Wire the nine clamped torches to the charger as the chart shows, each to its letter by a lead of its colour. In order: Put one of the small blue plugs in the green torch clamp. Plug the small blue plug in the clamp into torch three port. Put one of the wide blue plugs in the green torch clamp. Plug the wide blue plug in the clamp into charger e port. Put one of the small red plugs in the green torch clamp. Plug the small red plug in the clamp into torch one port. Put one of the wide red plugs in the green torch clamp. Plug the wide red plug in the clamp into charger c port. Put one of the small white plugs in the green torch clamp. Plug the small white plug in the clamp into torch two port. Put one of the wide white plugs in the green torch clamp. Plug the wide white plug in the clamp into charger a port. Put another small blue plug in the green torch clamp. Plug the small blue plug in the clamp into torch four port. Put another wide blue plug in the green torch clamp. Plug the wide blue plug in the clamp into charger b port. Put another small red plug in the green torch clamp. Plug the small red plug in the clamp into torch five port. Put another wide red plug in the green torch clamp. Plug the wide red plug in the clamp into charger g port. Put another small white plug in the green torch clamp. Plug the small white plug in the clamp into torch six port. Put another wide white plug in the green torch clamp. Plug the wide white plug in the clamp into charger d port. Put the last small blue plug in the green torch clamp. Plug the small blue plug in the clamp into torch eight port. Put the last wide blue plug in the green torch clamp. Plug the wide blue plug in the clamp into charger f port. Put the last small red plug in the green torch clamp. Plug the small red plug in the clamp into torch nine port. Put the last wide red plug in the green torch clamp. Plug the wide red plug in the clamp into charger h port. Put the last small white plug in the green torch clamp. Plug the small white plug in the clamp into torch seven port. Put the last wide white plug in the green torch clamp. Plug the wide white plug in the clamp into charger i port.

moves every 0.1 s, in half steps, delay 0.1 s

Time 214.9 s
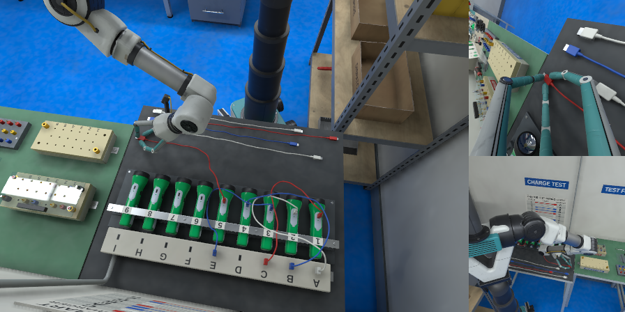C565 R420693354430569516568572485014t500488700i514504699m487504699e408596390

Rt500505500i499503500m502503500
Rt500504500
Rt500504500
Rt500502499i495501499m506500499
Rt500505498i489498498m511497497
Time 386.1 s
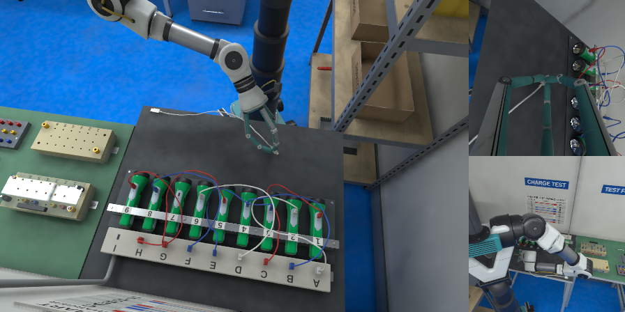C565 R526685339541570441448465422004t500488699i502500698m490507699e417613418

R448504444500556502500e549540536
R447506442498556502500e554542530
R447506442498554500500
R447508440498554500500
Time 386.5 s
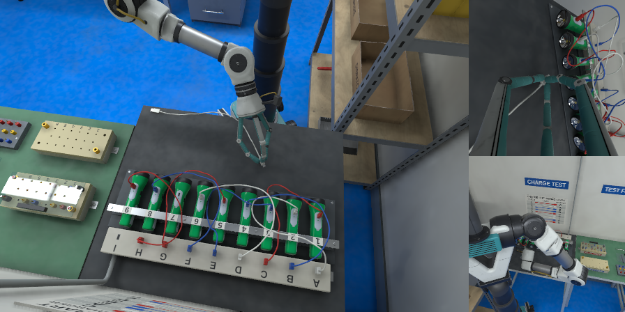C565 R516685330522570432428465441004t500488699i502500698m490507699e425620424

R447506440500554500500
R447508440500554502500e570546501
R449506442500552502500e570542493
R463506459500540502500e551530490
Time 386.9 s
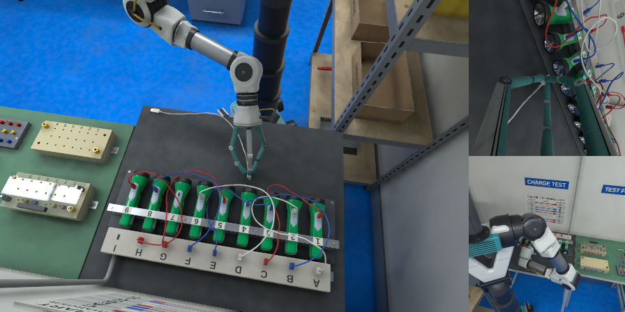C565 R506687320502570428414465464004t500488699i502500698m490507699e435627427

Re530516494
hold
Ri501500500m503494498
R500498500
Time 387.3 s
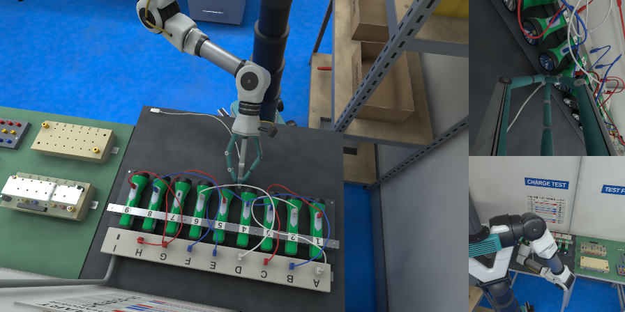C565 R501688315489570429409464479004t500488699i502500698m490507699e442630426

hold
Rt500504499i498500499m503495498
hold
R502502498
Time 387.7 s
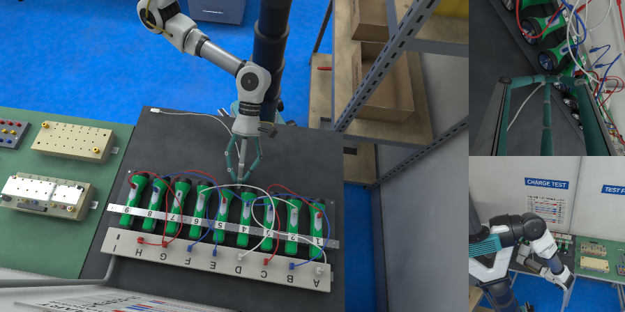C565 R500688315488570429409464479004t500488699i502500698m490506699e442631425

R499508488498504500500i499500500
R499514484
R499516482
R499512488t500502499m502498499
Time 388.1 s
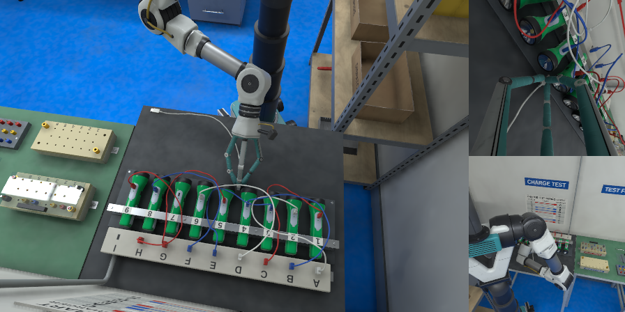C565 R500689313488569429409464481004t500488699i501501697m490506699e443631425

Rt500499500m501500500
R502502498i501501500m499500500
Rt500498500i502501500m498500500
Rt500498500i503502500m498501500
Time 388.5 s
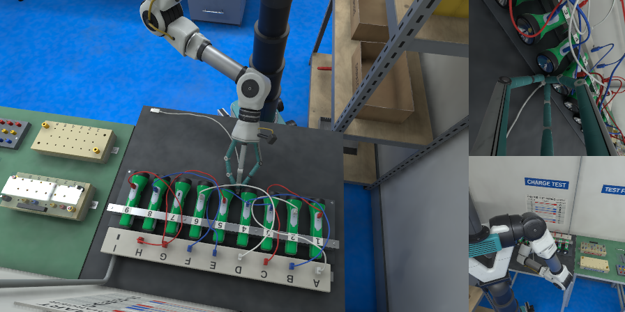C565 R500691311487569429409464481005t500487699i501501698m489507699e444632424

Rt500496500i503502500m497501500
Rt500495501m496501500
Rt500495501m496501500
Ri501500500
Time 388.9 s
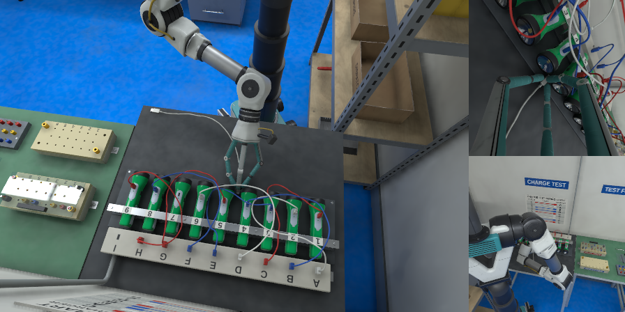C565 R500691311487569429409464481010t500486698i505503698m487508699e444632424

Rt500495501m497501500
R500496502
R500490504m497500501
R501488510494500500500t500493501i507504501m496501501
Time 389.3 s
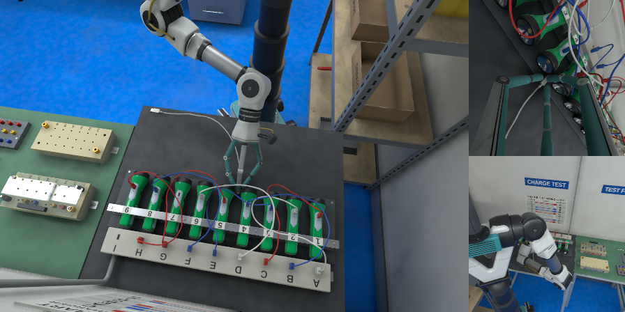C565 R500690311487569429409464481014t500484698i505503698m485509699e444632424

R503494518482500503500t500494501i509505501m499500500
R506500528472498504500t500499500i508505501m501500500
R507508536466496507500t500504500m502499500
R507508534468496506500i502501501
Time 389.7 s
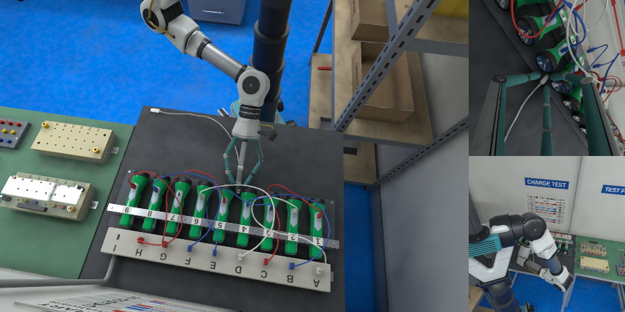C565 R500689313486564425409462484026t500477699i514508699m483510699e444631427

R506506522478496504500
hold
hold
hold
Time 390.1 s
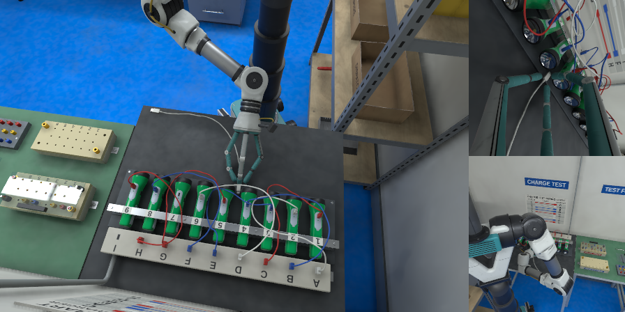C565 R501690316486553416410458488024t500482699i516509700m484509699e444630432

hold
R498504502500496500500t500502500i498499500m502499500
R498510502500494500500t500503499i495497498m505497498e479492490
R496516502t500501500i498499500m501499500
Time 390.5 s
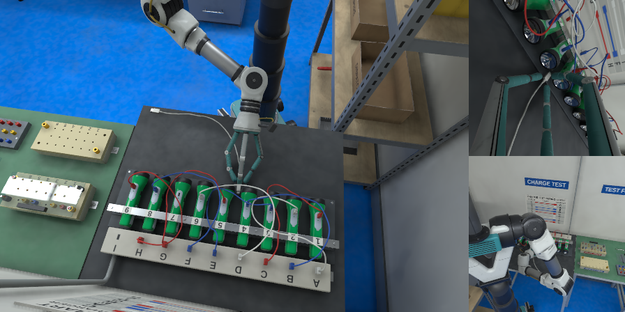C565 R501690316487553416410458487023t500482699i515509700m485509699e444630433

R498518500500496500500t500502499i497498499m503499499
R500514500t500506499i493496498m507496498
Rt500499500i499500500m500500501
Rt500502500i497498499m503498499
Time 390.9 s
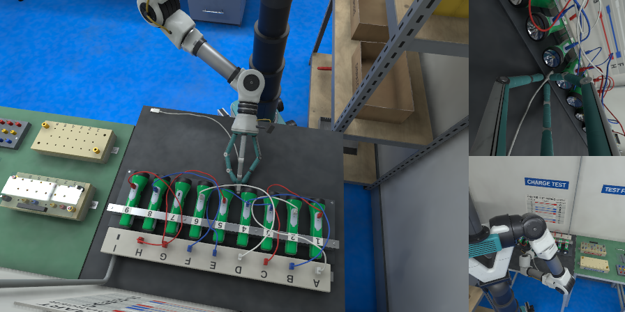C565 R500693316489553416411458485012t500486698i510506698m489506698e442630431

Rt500499502i502501502m498501502
Rt500501502i499499502m501499502
Rt500502501i499499501
Rt500504500i496498500m503498500
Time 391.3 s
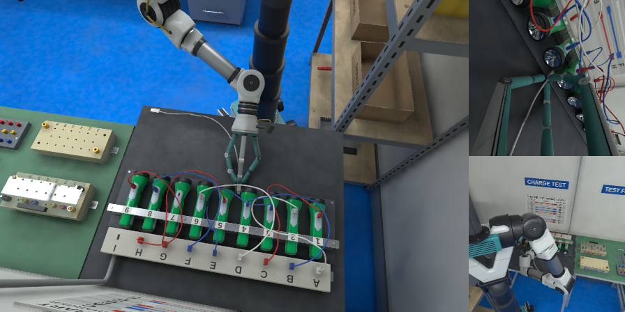C565 R501693316489553416411458485009t500489699i510505699m491506699e442630431

Rt500505500i495497500m505497500
Rm505497500
Rt500504500i494497499m500499499
Rt500505498i492496497m506496497
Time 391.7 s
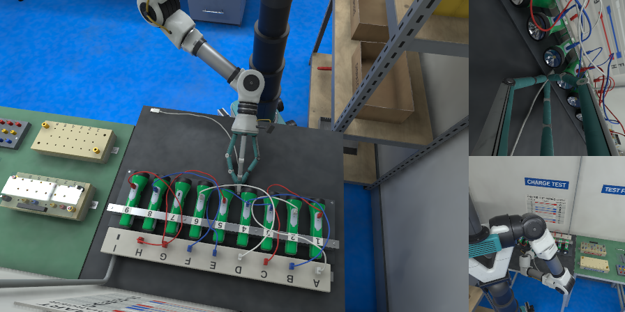C565 R500693316489553416411458485004t500493700i509505701m494504701e442630431

Rt500509497i487493495m512493495
Ri487492494
Rt500507497i488493495m511494496
R502496506
R503490512
R503482518
R506476522
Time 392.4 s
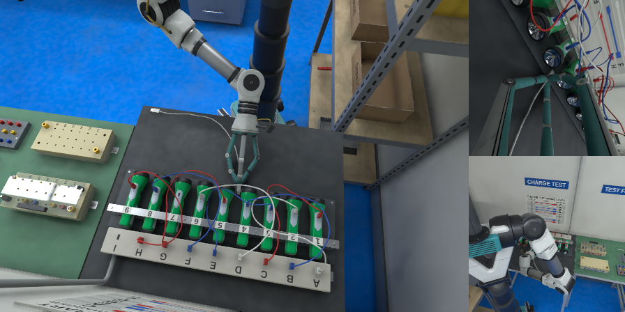C565 R500692317489553416411458485002t500493699i508504700m494503700e441629432

R506472526
R506470526t500508497m511494496
R503478520
hold
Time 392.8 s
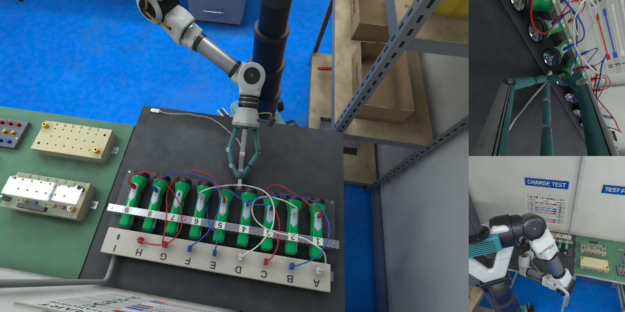C565 R501689320489553416411458485001t500493699i506503700m494503700e441629435

hold
R502496502
hold
hold
R500472530507492508500e470482506
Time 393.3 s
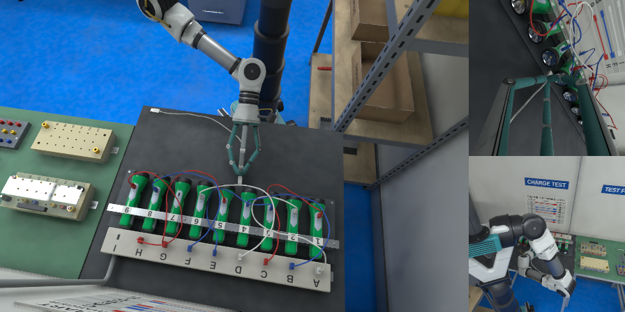C565 R501687322489553416411458485001t500493699i506503700m494503700e440628436

R496448554513482513500e447466514
R485428567521474518500e423448510
R474420558524470522500e409440495
R461420539528468524500e402432471
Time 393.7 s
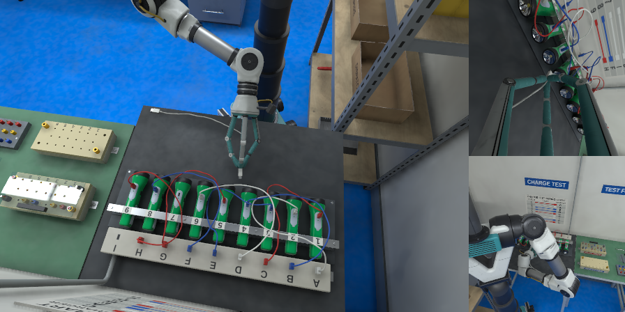C565 R501682328492557418414454476001t500493699i506503700m494503700e434624437

R451424520528466526500e396424448
R442432502530464526500i489494495m512493495e392414426
R437440489530464526500t500510497i488493495m513493495e393402408
R432448477530464528500t500511496i486493494m515492494e394386394
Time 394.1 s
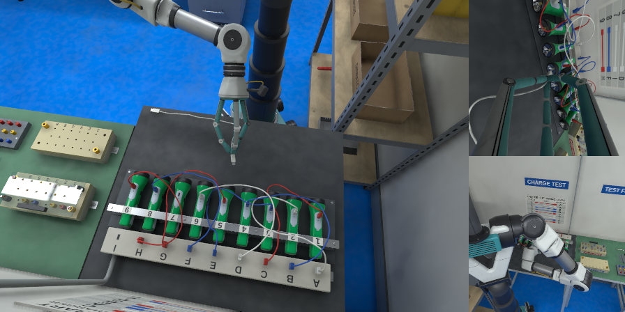C565 R494671333498568427427449455001t500493699i506503700m494503700e419613431

R429452467530464528500i486492494e401370383
R427458461530464528500t500510496i487493495m514492494e409352376
R427460459530464528500t500507497i490495496m511494495e418334376
R429462457530464528500e435328381
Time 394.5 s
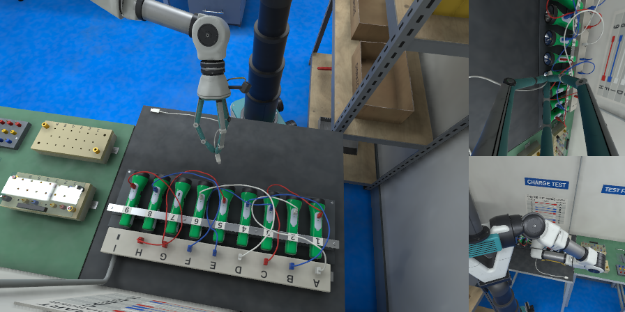C565 R481664329501580440448450431001t500494699i506503699m494503700e399589410

R433464457528464528500
R440470454528464526500t500508497i489494495m512493495e473386436
R446478454526464526500e489438465
R454488451524462528500t500509497i488493495m514493495e498478476
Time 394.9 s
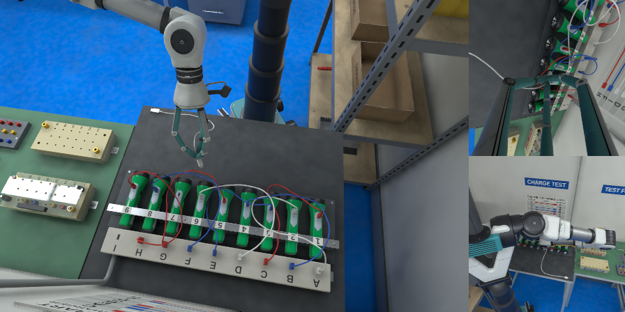C565 R470660323500588452467454417001t500494699i506503699m493503700e394571399

R458498451522460528500t500510496i487493494m515492494e506492469
R464506449520460529500t500509497i488494495m514493495e508476447
R468512450518460529500t500508497i490495496m512494495e512446423
R472514450518458529500e518410398
